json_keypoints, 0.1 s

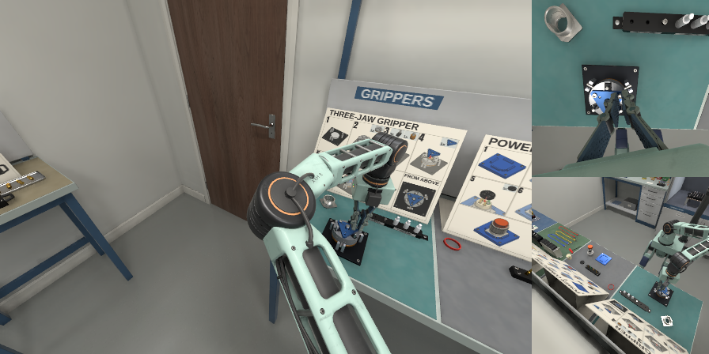R 535 148 86, 1 -1 -100, 28 -96 1, 8. Base. Camera -5 179 606, 70 41 -59, 51 -86 0
{"arm": {"points": [534.2, 149.3, 206.4, 531.0, 161.5, 86.2, 538.7, 134.9, 86.5]}, "base": [0.0, 0.0, 0.000]}

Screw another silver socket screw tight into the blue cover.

{"arm": {"points": [535.1, 150.7, 206.4, 539.0, 159.8, 86.4, 535.4, 140.1, 86.4]}, "base": [-0.2, 0.0, 0.000]}
